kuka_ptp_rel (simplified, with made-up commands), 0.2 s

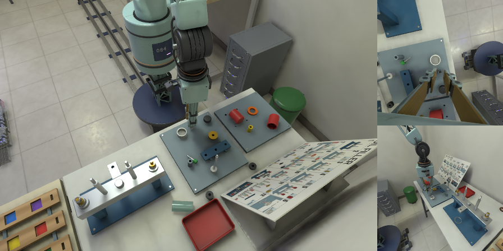R joints 13 37 115 0 29 98, 704 -152 72, 0 0 -100, -94 34 0, 25. Torso joints 153. Base. Camera 1126 -412 764, -48 28 -83, 51 86 0

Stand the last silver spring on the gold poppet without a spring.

PTP_REL {A1 -0.32, A2 0.94, A3 0.38, A4 -0.36, A5 -1.30, A6 0.54}
